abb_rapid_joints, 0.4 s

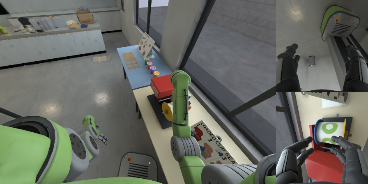R joints -8 -17 77 68 85 159 -12, 503 -231 1115, 19 -36 -92, -41 82 -40, 49, tips 18 -33 147, 18 33 146, -18 33 146, -18 -32 147. L joints 47 16 10 26 23 -104 92, 213 399 685, -49 -29 -82, 26 -95 18, 126, tips 18 74 147, 18 -74 147, -18 -74 147, -18 74 147. Torso joints 817. Base. Camera 108 12 1657, 61 9 -78, 14 -99 0
T_ROB_R: MoveAbsJ [-8.3,-17.1,77.0,67.7,84.8,159.4,-12.1], vmax, fine, tool0;
T_ROB_R: g_MoveTo 49.4;
T_ROB_R: Set_thumb [18.2,-32.5,146.7];
T_ROB_R: Set_index [18.4,32.9,146.4];
T_ROB_R: Set_middle [-18.4,32.6,146.5];
T_ROB_R: Set_ring [-18.4,-32.5,146.6];
T_ROB_L: MoveAbsJ [46.9,16.5,10.2,25.5,23.3,-104.0,91.5], vmax, fine, tool0;
T_ROB_L: g_MoveTo 126.1;
T_ROB_L: Set_thumb [18.4,74.0,146.6];
T_ROB_L: Set_index [18.4,-74.1,146.5];
T_ROB_L: Set_middle [-18.4,-74.1,146.5];
T_ROB_L: Set_ring [-18.4,74.0,146.6];
Set_torso [816.7];
Set_base [0.0,0.0,0.0];

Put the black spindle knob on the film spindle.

T_ROB_R: MoveAbsJ [13.2,-12.2,90.9,42.7,100.8,165.3,-27.0], vmax, fine, tool0;
T_ROB_R: g_MoveTo 49.3;
T_ROB_R: Set_thumb [18.1,-32.7,146.8];
T_ROB_R: Set_index [18.4,33.1,146.4];
T_ROB_R: Set_middle [-18.4,32.1,146.1];
T_ROB_R: Set_ring [-18.4,-32.1,146.4];
T_ROB_L: MoveAbsJ [46.9,16.9,8.5,27.2,23.5,-104.5,91.7], vmax, fine, tool0;
Set_torso [817.6];
Set_base [-0.1,0.0,0.0];
